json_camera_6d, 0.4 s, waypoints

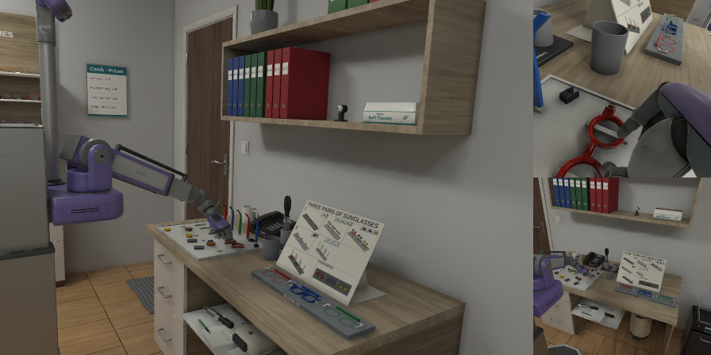R -171 282 1877, 31 87 37, 55 15 -82, 14, tips 15 24 122, 15 71 123, 6 36 87, -9 31 78, -18 32 70. Base. Camera 618, 4 -99 -15
{"arm": {"position": [-0.171, 0.282, 1.877], "rotation": [0.773, -0.462, 0.434, 0.552, 0.153, -0.820], "gripper": 0.014, "thumb": [0.015, 0.024, 0.122], "index": [0.015, 0.071, 0.123], "middle": [0.006, 0.036, 0.087], "ring": [-0.009, 0.031, 0.078], "little": [-0.018, 0.032, 0.070]}, "base": [0.000, 0.000, 0.000]}

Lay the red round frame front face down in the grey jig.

{"arm": {"position": [-0.155, 0.302, 1.893], "rotation": [0.770, -0.468, 0.433, 0.552, 0.148, -0.821], "gripper": 0.014, "thumb": [0.015, 0.024, 0.122], "index": [0.015, 0.071, 0.123], "middle": [0.006, 0.036, 0.087], "ring": [-0.009, 0.031, 0.077], "little": [-0.017, 0.033, 0.071]}, "base": [0.000, 0.000, 0.000]}
